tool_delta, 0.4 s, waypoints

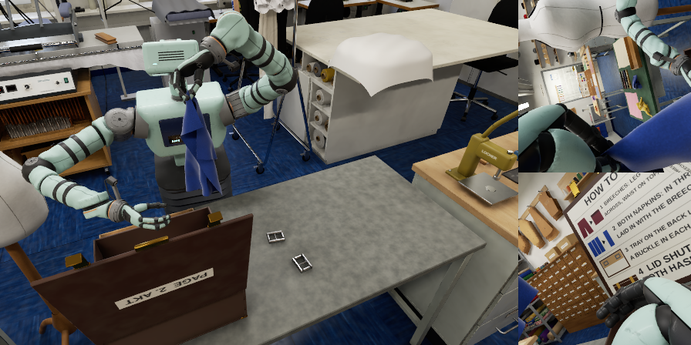R -278 650 676, 92 13 38, 38 0 -92, 41, tips 12 13 104, 18 66 106, 3 67 105. L -170 322 710, -3 61 -79, 100 1 -4, 0, tips 13 -38 103, 18 -43 106, 4 -38 103. Base. Camera 935, -1 61 80, 100 2 0

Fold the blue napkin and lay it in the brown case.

R501500504500499500501t500501500i500500500m500500500 L501505498500500500500t505467478i496527484m500509495 B500501500
